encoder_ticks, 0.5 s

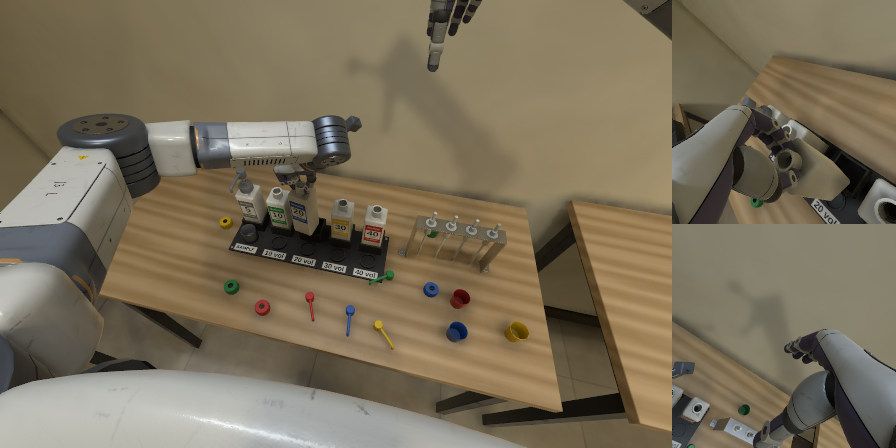R joints 104 18 -75 82 -113 94 -120, 625 -26 573, 0 0 -100, 100 0 0, 96, tips 15 -12 123, 21 106 124, 4 106 125, -13 107 122, -28 104 102. L joints 76 31 -93 90 48 -102 125, 593 207 242, 0 1 -100, -44 -90 -1, 19, tips 15 -31 124, 24 -64 125, 6 -64 125, -10 -42 56, -22 -41 51. Torso joints 850. Base. Head 12 54. Camera 122 15 772, 57 13 -81, 22 -98 0
3228,2249,1193,2979,762,3115,688,96,15,-12,123,21,106,124,4,106,125,-13,107,122,-28,104,102,2917,2402,984,3076,2590,893,3465,19,15,-31,124,24,-64,125,6,-64,125,-10,-42,56,-22,-41,51,850,0,0,2048,2190,2661

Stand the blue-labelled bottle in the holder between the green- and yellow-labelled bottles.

3229,2250,1194,2980,763,3115,688,96,15,-12,123,21,106,124,4,106,125,-13,107,122,-28,104,102,2892,2309,1012,2907,2610,860,3530,4,19,-57,113,22,-51,121,6,-51,119,-11,-42,57,-21,-41,51,849,0,0,2048,2190,2661
